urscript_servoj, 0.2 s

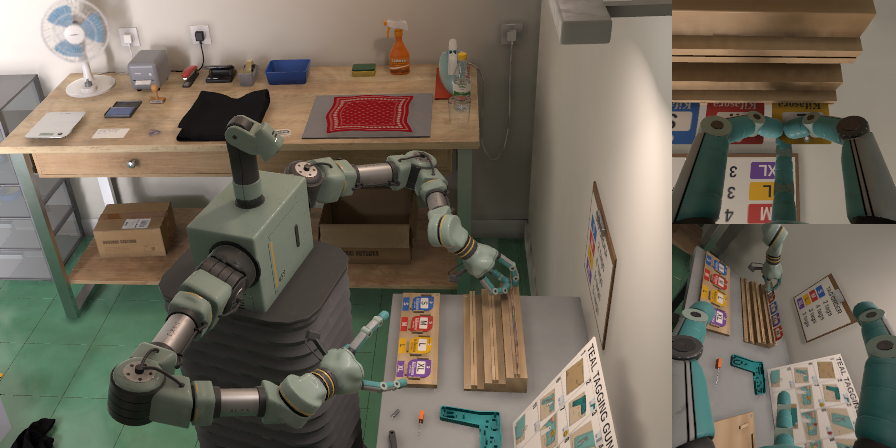R joints -25 100 11 124 -6 39 132, 403 -220 278, 31 93 -20, 89 -21 40, 142, tips 0 -82 147, 71 41 147, -71 41 147. L joints 68 55 -81 121 60 -99 55, 565 308 87, 68 20 -71, -58 73 -35, 2, tips 0 9 133, 8 -5 133, -7 -4 146. Torso joints 353. Base. Camera 875 -1336 1383, -36 75 -55, 92 38 -8
servoj([-0.4315, 1.7498, 0.1873, 2.1634, -0.0962, 0.6821, 2.3029]) # right
rq_move(0) # right
set_thumb([0.000, -0.082, 0.147]) # right
set_index([0.071, 0.041, 0.147]) # right
set_middle([-0.071, 0.041, 0.147]) # right
servoj([1.1819, 0.9652, -1.4167, 2.1059, 1.0401, -1.7263, 0.9648]) # left
rq_move(251) # left
set_thumb([0.000, 0.009, 0.133]) # left
set_index([0.008, -0.005, 0.133]) # left
set_middle([-0.007, -0.004, 0.146]) # left
set_torso([0.353])
set_base([0.000, 0.000, 0.0000])

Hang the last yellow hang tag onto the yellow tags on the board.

rq_move(255) # left
set_index([0.009, -0.005, 0.132]) # left
set_middle([-0.002, -0.002, 0.143]) # left
